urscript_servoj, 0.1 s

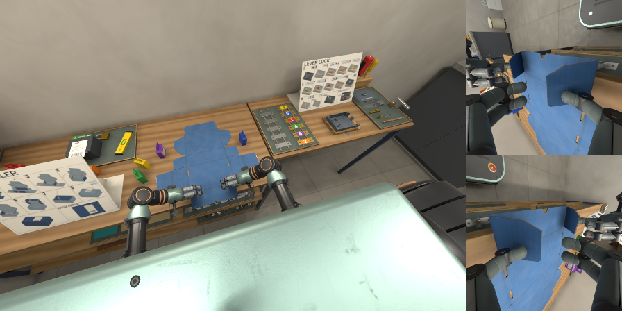R joints -12 -1 101 48 -84 -96, 372 -57 65, 9 75 -65, -9 66 74, 49, tips 0 -34 131, 12 32 133, -12 32 133. L joints -12 5 101 53 -83 -96, 371 85 65, 9 -75 -66, 10 66 -74, 49, tips 0 34 131, 12 -33 132, -12 -33 132. Torso joints 825. Base. Camera 118 -18 770, 50 -13 -86, -26 -97 0
servoj([-0.2047, -0.0153, 1.7587, 0.8402, -1.4693, -1.6815]) # right
rq_move(156) # right
set_thumb([0.000, -0.034, 0.131]) # right
set_index([0.012, 0.032, 0.133]) # right
set_middle([-0.012, 0.032, 0.133]) # right
servoj([-0.2078, 0.0789, 1.7608, 0.9277, -1.4558, -1.6780]) # left
rq_move(156) # left
set_thumb([0.000, 0.034, 0.131]) # left
set_index([0.012, -0.033, 0.132]) # left
set_middle([-0.012, -0.033, 0.132]) # left
set_torso([0.825])
set_base([0.000, 0.000, 0.0000])

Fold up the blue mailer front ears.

servoj([-0.2725, -0.0122, 1.8462, 0.7772, -1.3957, -1.7356]) # right
rq_move(203) # right
set_thumb([0.000, -0.019, 0.126]) # right
set_index([0.012, 0.021, 0.130]) # right
set_middle([-0.012, 0.021, 0.130]) # right
servoj([-0.2724, 0.0889, 1.8449, 0.8681, -1.3786, -1.7265]) # left
rq_move(201) # left
set_thumb([0.000, 0.020, 0.126]) # left
set_index([0.012, -0.022, 0.130]) # left
set_middle([-0.012, -0.022, 0.130]) # left
set_base([0.000, 0.000, -0.0001])
